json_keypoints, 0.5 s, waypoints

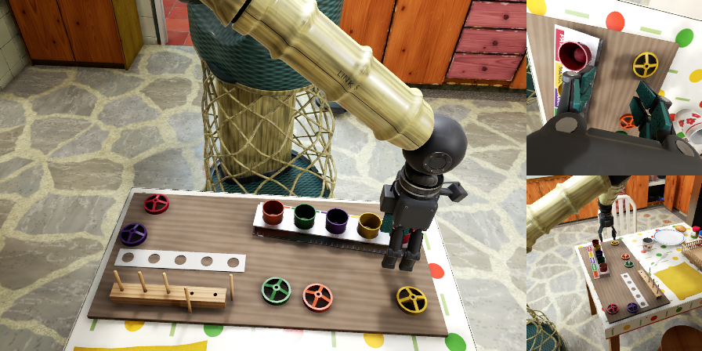R 744 -47 799, 0 1 -100, 87 -50 0, 70. Camera 1096 -446 1401, -68 26 -68, 35 94 2
{"arm": {"points": [743.7, -48.3, 918.7, 704.8, -25.0, 798.9, 782.5, -69.7, 798.6]}}

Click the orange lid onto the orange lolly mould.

{"arm": {"points": [759.8, -182.2, 883.0, 720.9, -159.3, 763.1, 798.5, -204.1, 762.9]}}
